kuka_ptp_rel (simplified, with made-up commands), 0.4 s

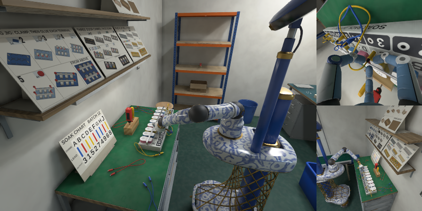R joints -54 74 -58 105 26 19 -46, 575 -78 74, 30 -66 -69, 71 64 -30, 20, tips 0 -18 133, 15 9 133, -16 9 132. Torso joints 590. Base. Camera 286 1028 837, 23 -87 -43, -97 -26 0

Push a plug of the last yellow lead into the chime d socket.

PTP_REL {A1 -2.79, A2 -12.92, A3 -0.03, A4 2.30, A5 -2.47, A6 7.82, A7 -8.98}
SET_torso({t1 -1.1})
